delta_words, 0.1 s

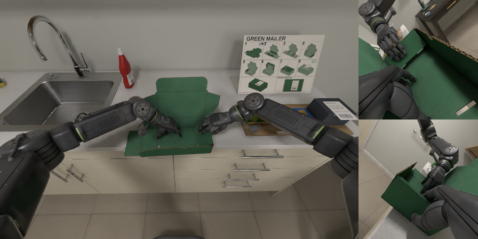R 137 506 382, -24 97 -1, -97 -24 -4, 36, tips 14 40 102, 18 88 105, 3 89 105, -11 89 102, -23 84 88. L -42 529 383, 1 100 1, -99 1 -10, 61, tips 12 11 103, 13 -88 104, 5 -37 62, -9 -33 55, -18 -32 51. Base. Head 0 48. Camera 1450, 0 74 67, 100 0 0

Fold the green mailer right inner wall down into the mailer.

R left 2 down 6 away 3 tipright 10 close 7t500500500i500492503m500495500r500500500l500501499 L left 2 down 15 tipnear 1 close 14t501482504i502512503m500500500r500500500l500500500 B500500500
